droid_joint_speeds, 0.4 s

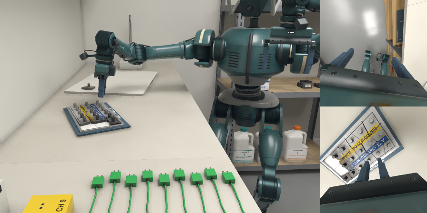R joints 76 65 -55 75 -110 107 73, 487 -521 83, 4 -13 -99, -94 -35 0, 24. L joints 126 27 -105 81 -59 98 -128, 481 129 226, 0 0 -100, 0 -100 0, 110. Torso joints 246. Base. Camera 1433 73 391, -89 -33 -31, -35 94 0

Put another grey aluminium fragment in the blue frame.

[-0.23, 0.59, 0.05, 0.25, 0.00, -0.01, 0.84, 0.78, 0.00, 0.00, 0.00, 0.00, 0.00, 0.00, 0.00, 0.00, 0.000, 0.000, 0.000, 0.000]
